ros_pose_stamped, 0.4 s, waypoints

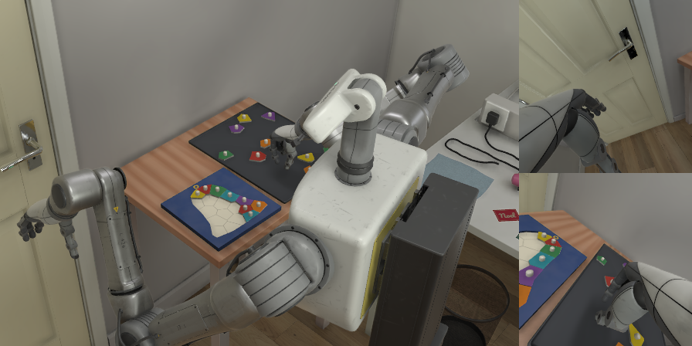R 444 -470 66, 0 1 -100, 97 -25 -1, 9, tips 16 32 135, 17 68 136, 7 47 80, -11 43 71. L 635 226 225, 0 0 -100, -100 0 0, 104, tips 9 10 133, 25 -112 135, 6 -113 135, -11 -113 131. Base. Camera -297 971 1341, 38 -68 -63, -86 -51 3
right_pose: {position: {x: 0.4441, y: -0.4702, z: 0.0658}, orientation: {x: -0.790, y: -0.614, z: -0.002, w: 0.005}}
right_gripper: {position: 0.0092}
right_thumb: {thumb_x: 0.0155, thumb_y: 0.0324, thumb_z: 0.1348}
right_index: {index_x: 0.0166, index_y: 0.0685, index_z: 0.1357}
right_middle: {middle_x: 0.0069, middle_y: 0.0472, middle_z: 0.0803}
right_ring: {ring_x: -0.0107, ring_y: 0.0435, ring_z: 0.0715}
left_pose: {position: {x: 0.6346, y: 0.2256, z: 0.2246}, orientation: {x: 0.707, y: -0.707, z: -0.001, w: 0.001}}
left_gripper: {position: 0.1037}
left_thumb: {thumb_x: 0.0088, thumb_y: 0.0099, thumb_z: 0.1331}
left_index: {index_x: 0.0249, index_y: -0.1125, index_z: 0.1348}
left_middle: {middle_x: 0.0065, middle_y: -0.1125, middle_z: 0.1353}
left_ring: {ring_x: -0.0114, ring_y: -0.1131, ring_z: 0.1313}
base: {forward: 0.0000, left: 0.0000, turn_left: 0.000}

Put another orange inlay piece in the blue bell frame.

right_pose: {position: {x: 0.4074, y: -0.5200, z: 0.0626}, orientation: {x: -0.924, y: -0.382, z: -0.001, w: 0.001}}
right_gripper: {position: 0.0094}
right_thumb: {thumb_x: 0.0152, thumb_y: 0.0323, thumb_z: 0.1348}
right_index: {index_x: 0.0160, index_y: 0.0689, index_z: 0.1357}
right_middle: {middle_x: 0.0068, middle_y: 0.0472, middle_z: 0.0804}
right_ring: {ring_x: -0.0107, ring_y: 0.0435, ring_z: 0.0716}
left_pose: {position: {x: 0.6348, y: 0.2253, z: 0.2245}, orientation: {x: 0.707, y: -0.707, z: -0.001, w: 0.000}}
base: {forward: 0.0000, left: -0.0002, turn_left: 0.000}
